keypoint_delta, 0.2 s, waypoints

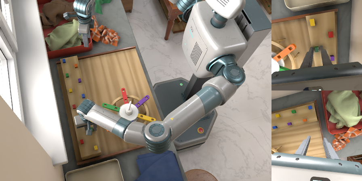R -174 1242 941, 0 100 0, 7 0 100, 52. L -128 1375 480, 0 100 0, -96 0 -29, 28. Base. Camera 1465, 7 89 46, 100 -7 0

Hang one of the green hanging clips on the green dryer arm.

R500500500 L500501500499499500499499500 B500500500
